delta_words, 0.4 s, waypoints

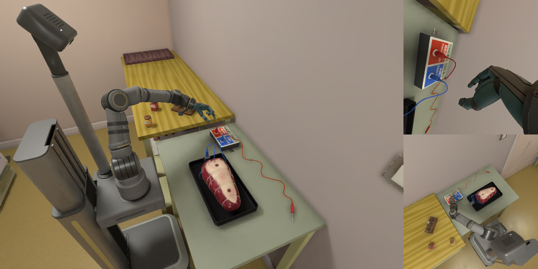R 39 595 875, 57 51 -64, 75 0 67, 18, tips 13 18 105, 12 61 106, 6 37 62. Base. Camera 772, -1 63 78, 100 2 0

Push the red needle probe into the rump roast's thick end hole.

R left 3 up 25 near 27 tipaway 3 cw 7 tipleft 3 open 1t499500500i500500500m500500500 B500500500
